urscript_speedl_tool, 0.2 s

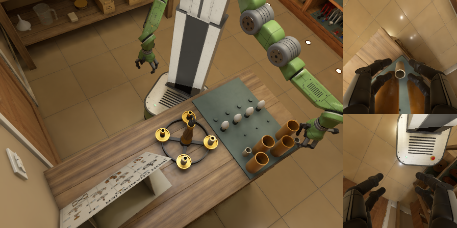R -42 1327 1039, -1 100 0, 92 0 -39, 70, tips 18 -43 147, 18 43 147, -18 43 147, -18 -43 147. L 696 1094 487, 0 100 0, -18 0 -98, 36, tips 18 26 147, 18 -25 147, -18 -26 147, -18 26 147. Base. Camera 2029, 7 88 48, 100 -8 0

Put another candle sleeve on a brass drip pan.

speedl(in_tool([0.000, 0.000, 0.000, 0.00, 0.00, 0.00]), a=5) # right
rq_move(113) # right
set_thumb([0.000, 0.000, 0.000]) # right
set_index([0.000, 0.000, 0.000]) # right
set_middle([0.000, 0.000, 0.000]) # right
set_ring([0.000, 0.000, 0.000]) # right
speedl(in_tool([0.000, 0.002, 0.078, 0.00, 0.00, 0.00]), a=5) # left
rq_move(193) # left
set_thumb([0.000, -0.020, 0.000]) # left
set_index([0.000, 0.020, 0.000]) # left
set_middle([0.000, 0.016, 0.000]) # left
set_ring([0.000, -0.015, 0.000]) # left
set_base([0.000, 0.000, 0.00])
